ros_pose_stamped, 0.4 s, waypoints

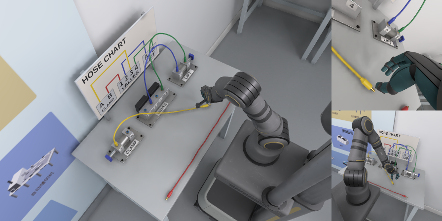R 398 -142 63, -6 -7 -100, 73 -68 0, 27, tips 13 19 104, 20 59 105, 5 58 105. Base. Camera 110 510 1152, 33 -38 -86, -82 -56 -7
pose: {position: {x: 0.3982, y: -0.1415, z: 0.0627}, orientation: {x: 0.916, y: 0.399, z: -0.043, w: 0.021}}
gripper: {position: 0.0266}
thumb: {thumb_x: 0.0126, thumb_y: 0.0195, thumb_z: 0.1044}
index: {index_x: 0.0196, index_y: 0.0589, index_z: 0.1055}
middle: {middle_x: 0.0055, middle_y: 0.0584, middle_z: 0.1052}
base: {forward: 0.0000, left: 0.0000, turn_left: 0.000}

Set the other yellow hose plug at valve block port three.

pose: {position: {x: 0.3921, y: -0.1340, z: 0.0078}, orientation: {x: 0.915, y: 0.399, z: -0.043, w: 0.021}}
gripper: {position: 0.0265}
thumb: {thumb_x: 0.0126, thumb_y: 0.0210, thumb_z: 0.1044}
index: {index_x: 0.0200, index_y: 0.0573, index_z: 0.1053}
middle: {middle_x: 0.0055, middle_y: 0.0569, middle_z: 0.1052}
base: {forward: 0.0001, left: 0.0000, turn_left: 0.000}
